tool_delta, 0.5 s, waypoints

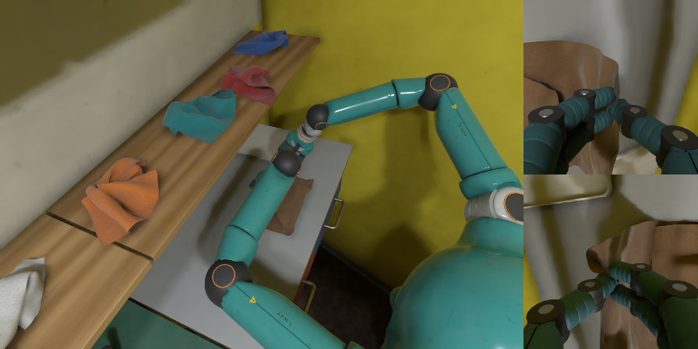R 27 733 778, -41 89 20, 79 45 -42, 0, tips 0 -4 147, 12 7 148, -12 7 148. L -57 726 621, -33 88 35, -79 -46 41, 0, tips 0 7 147, 12 -4 147, -12 -5 148. Base. Camera 1659, -5 71 70, 100 7 0

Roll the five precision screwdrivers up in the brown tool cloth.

R503534462497500500500t500510496i500492497m500493497 L491467459505500499500t500490496i500507497m500510496 B500500500
